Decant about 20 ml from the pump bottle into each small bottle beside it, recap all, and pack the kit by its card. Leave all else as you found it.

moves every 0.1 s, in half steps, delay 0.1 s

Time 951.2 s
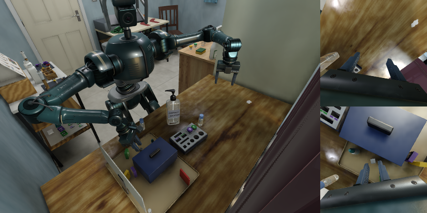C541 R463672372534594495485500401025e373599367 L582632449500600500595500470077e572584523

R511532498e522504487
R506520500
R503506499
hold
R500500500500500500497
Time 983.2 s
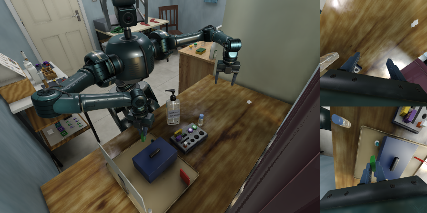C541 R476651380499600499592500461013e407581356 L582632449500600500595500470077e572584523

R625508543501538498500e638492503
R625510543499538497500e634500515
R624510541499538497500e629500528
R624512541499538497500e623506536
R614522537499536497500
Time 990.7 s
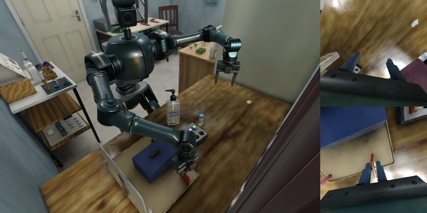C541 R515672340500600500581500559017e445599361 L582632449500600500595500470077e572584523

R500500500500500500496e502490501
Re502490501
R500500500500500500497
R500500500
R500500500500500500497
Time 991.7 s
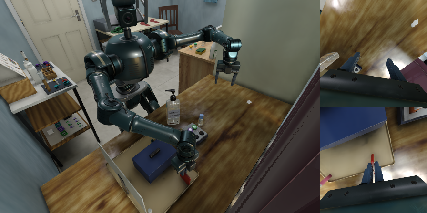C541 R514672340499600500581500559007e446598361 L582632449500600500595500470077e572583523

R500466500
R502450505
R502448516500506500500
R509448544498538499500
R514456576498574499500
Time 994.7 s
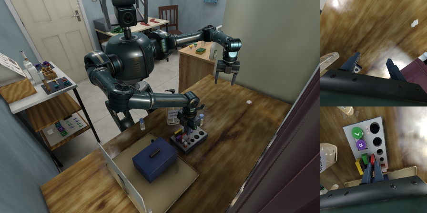C541 R525666390500600500562500422007e457589368 L582631449500600500595500470077e572583523

hold
hold
hold
hold
hold
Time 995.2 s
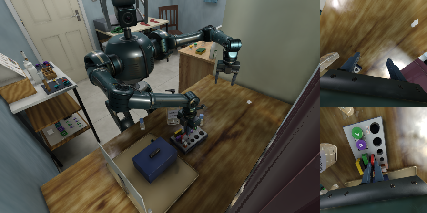C541 R525666391499600500562501422007e457589368 L582632449500600500595500470077e572583523

R501494498
R501488498
R500488500
hold
hold
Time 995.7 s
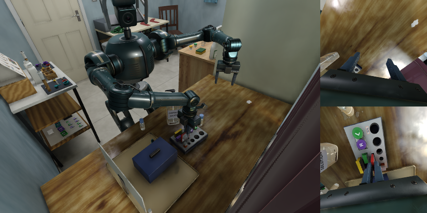C541 R525664390500600500562500422007e457588368 L582632449500600500595500470077e572583523

hold
hold
R499504497
R499508497
R498510499
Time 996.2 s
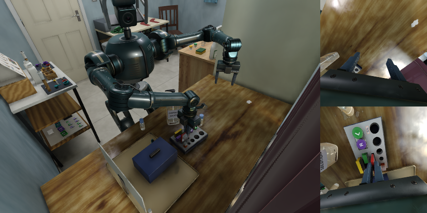C541 R524665390499600500562500422007e456588367 L582632449500600500595500470077e572583523

R500510500
R500512500
R500512500
R500512500
R500512500
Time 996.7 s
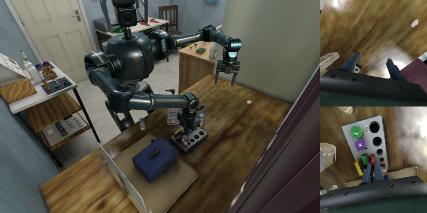C541 R524668390500600500562500422007e457590368 L582632449500600500595500470077e572583523

R500512500
R500512500
R500512500
R500512500
R500512500
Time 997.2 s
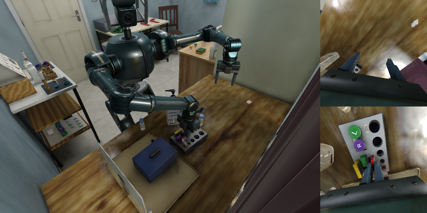C541 R524671390499600500562500422007e457591368 L582632449500600500595500470077e572583523

R500512500
hold
hold
R500500500
hold
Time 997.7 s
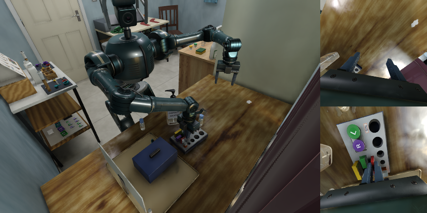C541 R524672390500600500562500422007e457592368 L582632449500600500595500470077e572583523

hold
hold
hold
hold
R500500500500500500507
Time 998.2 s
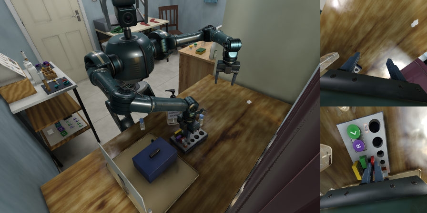C541 R524672390500600500562500422007e457592368 L582632449500600500595500470077e572583523

hold
hold
hold
R497488501
R494466500
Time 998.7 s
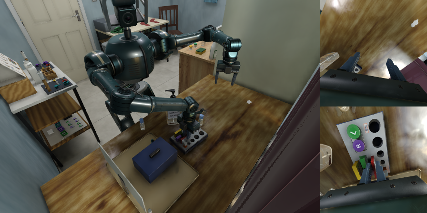C541 R524672390499600500562500422014e457592368 L582632449500600500595500470077e572583523

R477452498500516500504
R449462493500552500500
R422478492500582500508
R410488489500594500500
R405490490500596500504
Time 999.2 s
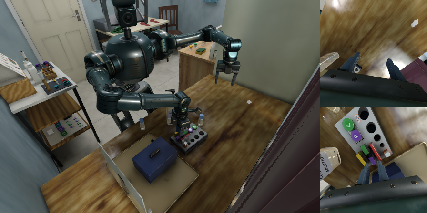C541 R507663388500600500509500400026e444585361 L582632449500600500595500470077e572583523

R403492491500596500500e414478473
R403492491500596500504
R405492490500594500500
R412498490499588502500
R426510491499574502500
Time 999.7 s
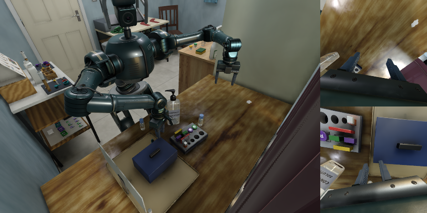C541 R485661386501600500438501421031e420582356 L582632449500600500595500470077e572583523

R450516496499552502500
R477512500
R494504500500506500503
hold
hold
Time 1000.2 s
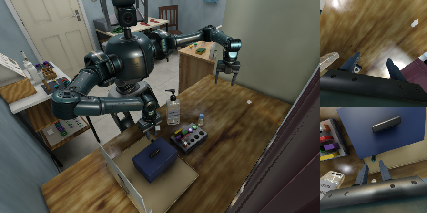C541 R479664385501600500422500438034e414583355 L582632449500600500595500470077e572583523

hold
hold
R502512501499500502497
R500524500499500502496e513504501
R500534500
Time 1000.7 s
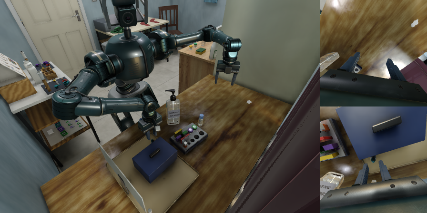C541 R479666385499600500422499438030e416584355 L582632449500600500595500470077e572584523

R500538500500500500497
R500540500
R500538500500500500497
R500522500
R499508502500500500497
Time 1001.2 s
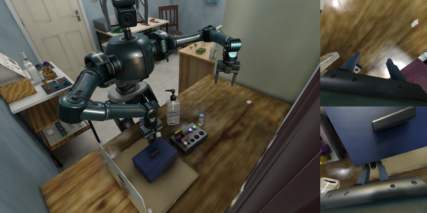C541 R479675385499600500422499438024e418588355 L582632449500600500595500470077e572584523

hold
R500500500500500500497
hold
R500500500500500500497
hold
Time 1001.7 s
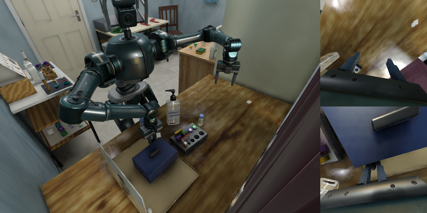C541 R479675385499600500422499438015e418588355 L582632449500600500595500470077e572584523

R500500500500500500497
hold
hold
R500500500500500500496
R500500500500500500509
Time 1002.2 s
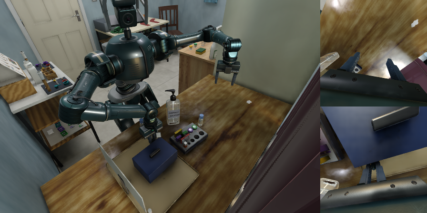C541 R479675385499600500422499438014e418588355 L582632449500600500595500470077e572584523

hold
hold
hold
hold
R500478500
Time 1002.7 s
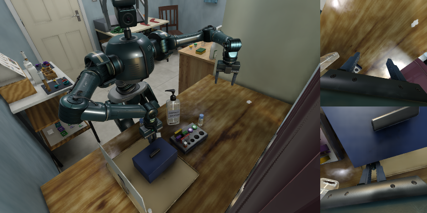C541 R479675385499600500422499438014e418588355 L582632449500600500595500470077e572584523

R500452500
R502434501
R502428501e484462502
R506426500500500500500e488460504
R519430501500498500500e502464505
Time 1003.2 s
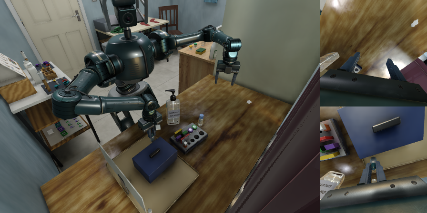C541 R480657385500600500422500438014e415580356 L582632449500600500595500470077e572583523

R557456502500484500500e548478508
R601480504500470500500e595490510
R626498505500464500500e620502518
R631506505500464500500e619510526
R631508505501464498500
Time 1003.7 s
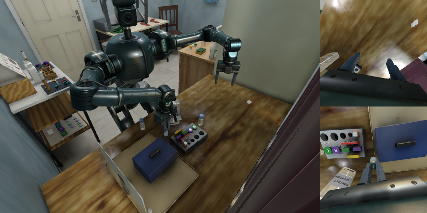C541 R504653387499600500439499421014e437578360 L582632449500600500595500470077e572583523

R630510507499464497500
R624522507499466497500
R607536505498468499500
R570556501499480497500
R530568499499492497500
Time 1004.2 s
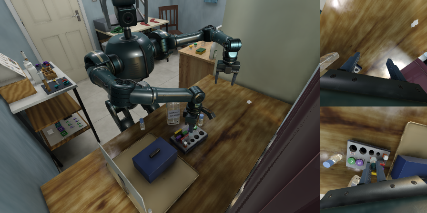C541 R532660389499600500462500407014e461587371 L582632449500600500595500470077e572583523

R508550497
hold
hold
R498500499
hold
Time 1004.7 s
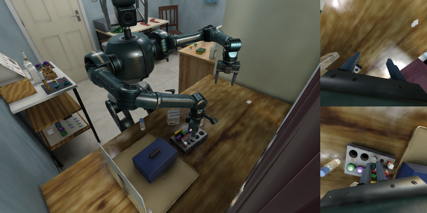C541 R533667388500600500463500407014e463591372 L582632449500600500595500470077e572583523

R497500501501500503500
R496502500502500505500
R496506500
R497510501
R499512502
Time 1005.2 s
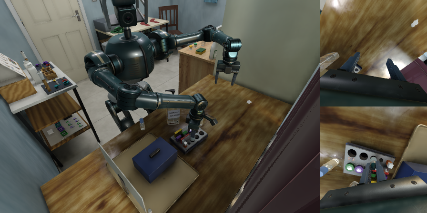C541 R532668388498600501463500407014e463591372 L582632449500600500595500470077e572583523

R500514500
R500514500
R500512500
R500510500
R500512500
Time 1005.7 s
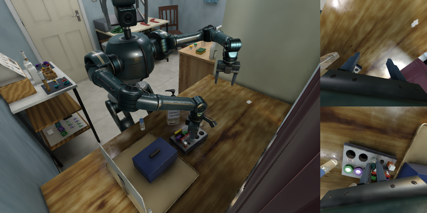C541 R532671388498600501463500407014e463593372 L582632449500600500595500470077e572583523

R500512500
R500512500
R500512500
R500512500
R500510500
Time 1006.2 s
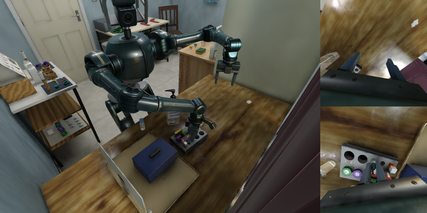C541 R532674388498600501463500407014e464595373 L582632449500600500595500470077e572583523

hold
hold
hold
R500498500499500502510
R500500500499500502506
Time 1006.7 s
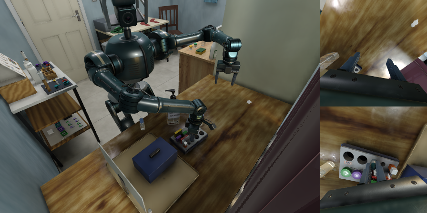C541 R532675388497600501463499407016e464595373 L582632449500600500595500470077e572583523

R500500500500500500500
hold
R499482497
R497446492
R483430472501492503500
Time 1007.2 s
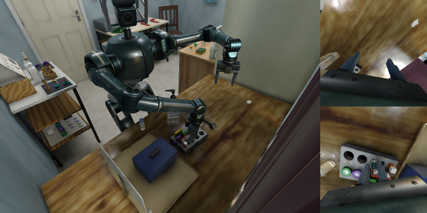C541 R532670388497600501463500407020e463593372 L582632449500600500595500470077e572583523

R458450435503472510503
R438478404504458517504
R431492388504454519500
R430496387504452519500
R430496386502452518500
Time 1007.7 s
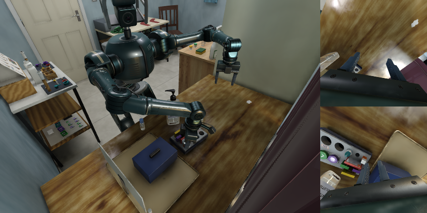C541 R517663364485599500496500400024e453590365 L582632449500600500595500470077e572583523

R429496383499452519503
R429496383497454518500e473492487
R429496383495452518500
R432496382494452517500
R432494382494452517504
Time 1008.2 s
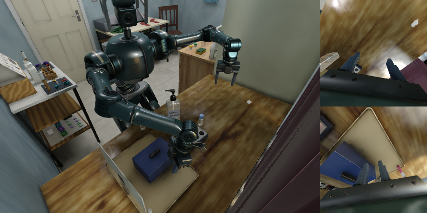C541 R499662334473595488538500408027e445589361 L582632449500600500595500470077e572583523

R432494382492452516500
R436494388492456514500
R445496404494464510500
R459498433495476507500
R481500467497488503500
